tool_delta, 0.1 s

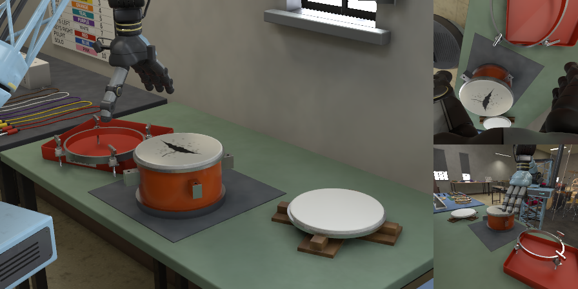R -213 559 1654, 0 100 1, 45 -1 89, 152, tips 0 -117 158, 30 117 161, 0 117 161, -30 117 161. Camera 1555, -1 37 93, 100 3 0

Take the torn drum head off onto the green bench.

R446479499501500500500t500497498i500502499m500501499r500502499
